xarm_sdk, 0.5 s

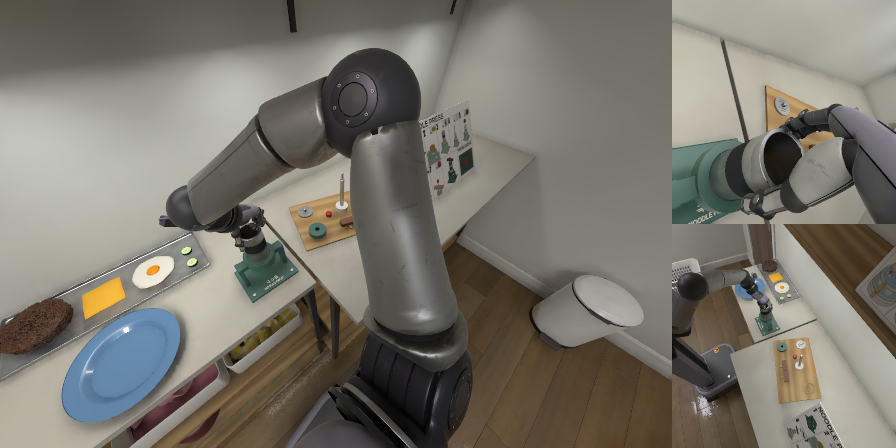R 487 -188 176, 0 0 -100, 45 -89 0, 67, tips 13 0 104, 20 79 106, 5 79 106, -8 34 55. Base. Head -49 47. Camera 103 -61 586, 45 -51 -73, -75 -66 0
arm.set_servo_cartesian([487.0, -187.7, 175.6, -179.9, 0.1, 26.8])
arm.set_gripper_position(707)
arm.move_thumb(12.7, -0.3, 104.5)
arm.move_index(19.5, 79.3, 105.6)
arm.move_middle(4.7, 79.3, 105.8)
arm.move_ring(-8.1, 34.1, 55.1)
base.move(0.0, 0.0, 0.0)
head.move(-48.8, 47.0)

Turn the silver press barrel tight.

arm.set_servo_cartesian([485.7, -186.8, 176.2, -179.8, -0.2, 93.6])
arm.move_thumb(12.6, -0.7, 104.5)
arm.move_index(19.6, 79.9, 105.5)
arm.move_middle(4.7, 80.0, 105.8)
arm.move_ring(-8.1, 34.2, 55.0)
base.move(-0.1, 0.0, 0.0)
